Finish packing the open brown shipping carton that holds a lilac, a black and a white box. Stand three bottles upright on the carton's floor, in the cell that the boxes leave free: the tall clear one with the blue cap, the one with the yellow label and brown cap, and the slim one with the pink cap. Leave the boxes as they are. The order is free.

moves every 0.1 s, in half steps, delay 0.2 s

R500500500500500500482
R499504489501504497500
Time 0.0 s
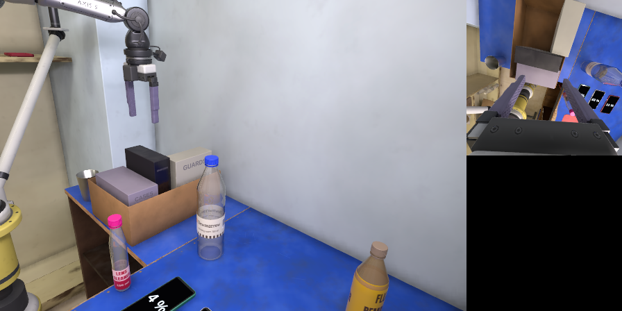C521 R439548442498600507585505447080e376477402

R500512473502508495500
R500520457502514490500
R499526442503520487500
R498530429503524485500
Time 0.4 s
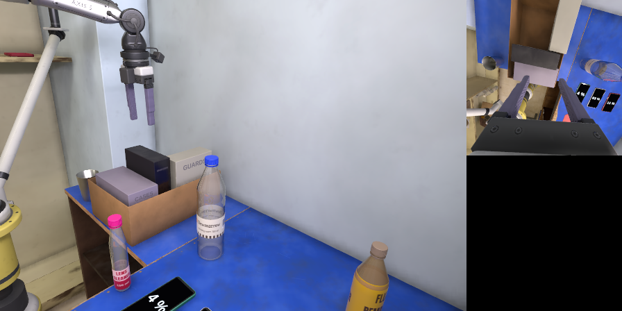C521 R438550436503600508581502442062e372476399

R497534420504526482500
R497536416504528482500
R497536416506528481500
R497536416508528480500
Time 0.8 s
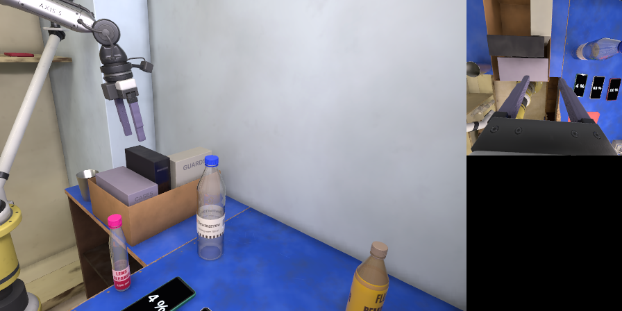C521 R438558419517598509568495427062e361475391

R497536416509528482500
R497536416510528484500
R497536416510526484500
R497536416511526481500
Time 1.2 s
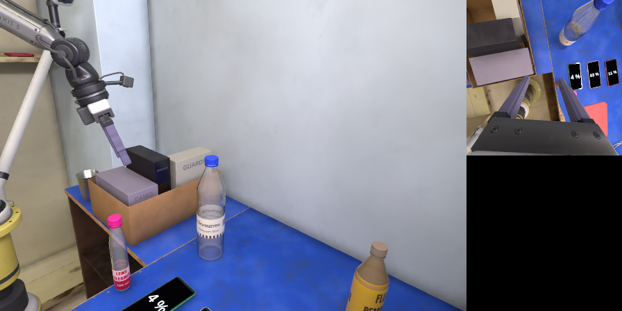C521 R437566400533594511550493414062e351475388

R497536416511526483500
R498532422512524485500
R498528431511520486500
R499522446508516489500
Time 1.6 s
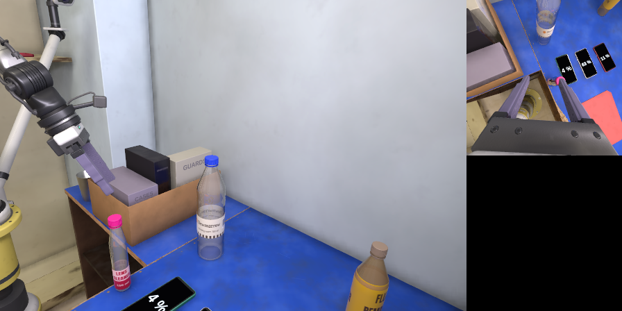C521 R436574382547587513531497405062e349478389

R499516462505512493500
R500508478504506495500
R500502491501502497500
hold
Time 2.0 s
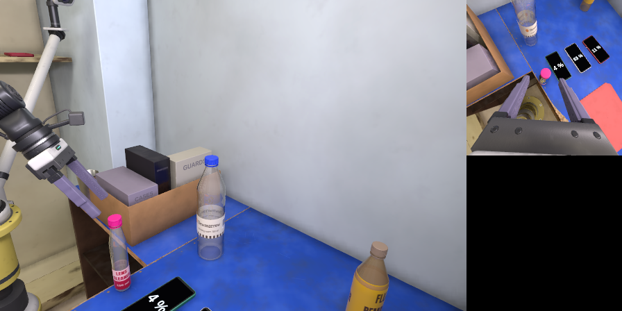C521 R436577373554583513523500403062e350480389

hold
R503502501
R508512503
R516524505
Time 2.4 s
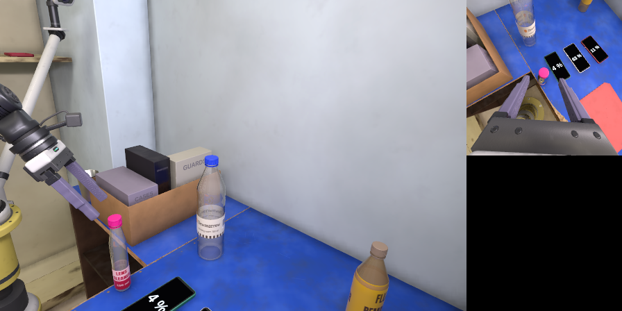C521 R436578373554583512522500403062e350481389

R523532506
R528536506
R526534507
R522532507
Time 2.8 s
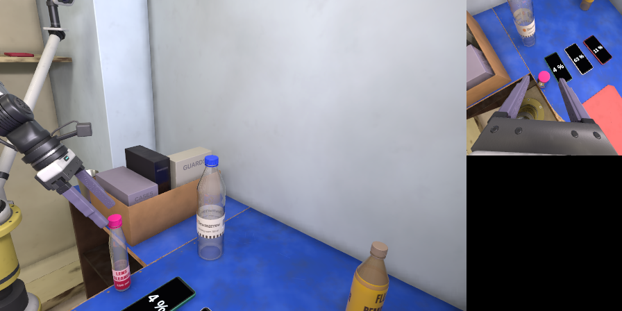C521 R441584374554583512522500402062e357483386

R515526503
R513518503
hold
hold
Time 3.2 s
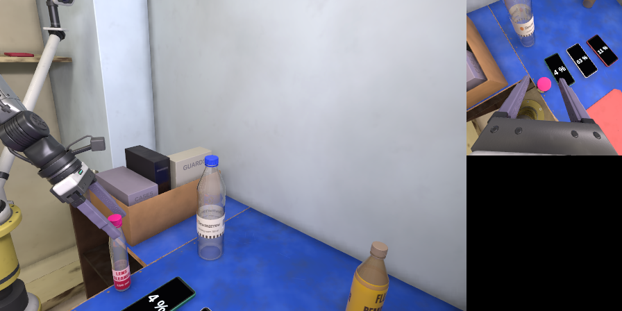C521 R445590375554583512522500403062e363486385

hold
R500500500500500500460
R500500500500500500460
R500500500500500500460
R500500500500500500460
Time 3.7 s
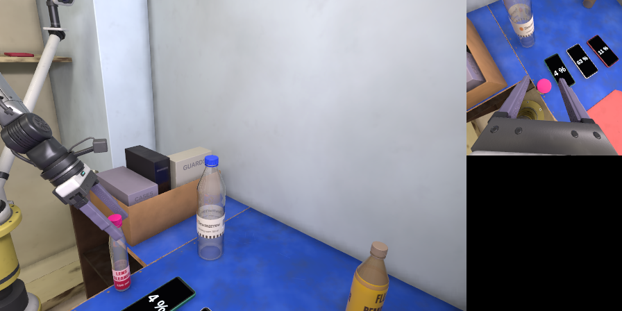C521 R445590375554583512522500403048e363486385

hold
hold
R499490503500498500500
R502472508500496500500
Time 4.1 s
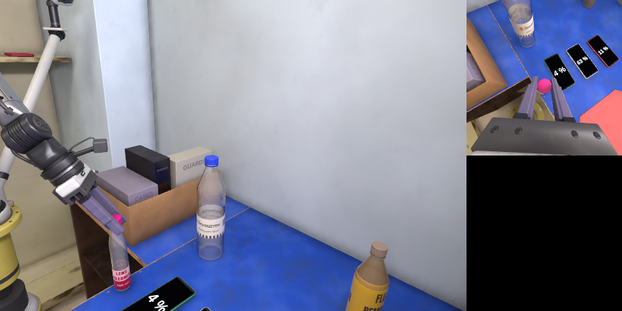C521 R445590375554583512522500403025e363486385

R504450516500492500500
R506434524500488500500
R508422534501486502500
R510414542501484502500
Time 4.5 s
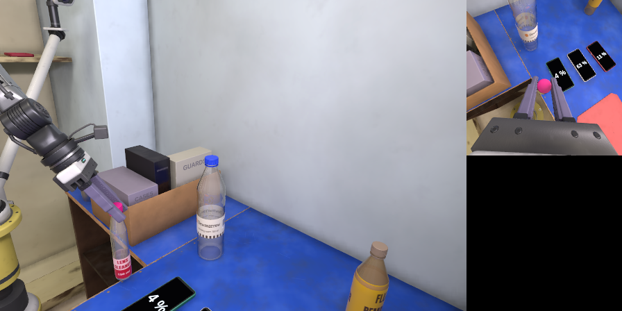C521 R446580378554583515528499404025e359481386

R510412551500482500500
R511414557502482499500
R512418563502482499500
R515422569502482499500
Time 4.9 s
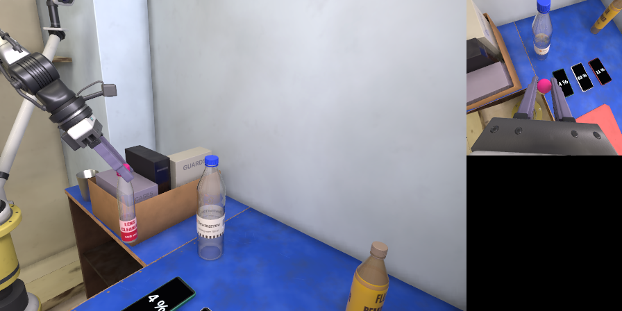C521 R448561389551583522540500408025e353476388

R515426573500482500500
R513430579500480500500
R514438585502480499500
R513444588502482499500
